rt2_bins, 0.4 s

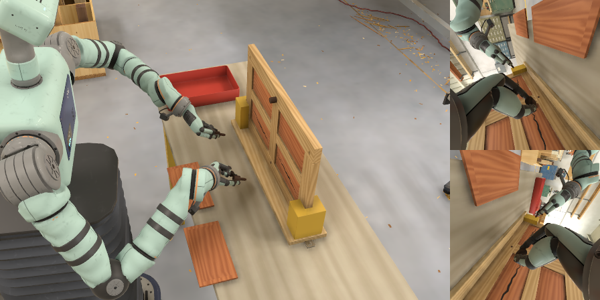R 491 -50 118, 81 11 -58, -13 99 1, 5, tips 13 27 104, 13 51 106, 6 38 52. L 462 152 119, 81 11 -57, -14 99 -1, 5, tips 13 -27 104, 13 -51 105, 6 -38 52. Base. Camera 335 -989 1075, 10 74 -67, 99 -14 0

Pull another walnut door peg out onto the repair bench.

0 97 158 76 125 155 128 255 128 127 129 128 129 128 128 128 128 108 90 76 125 154 127 255 128 129 129 128 128 128 128 128 128 128 128 128
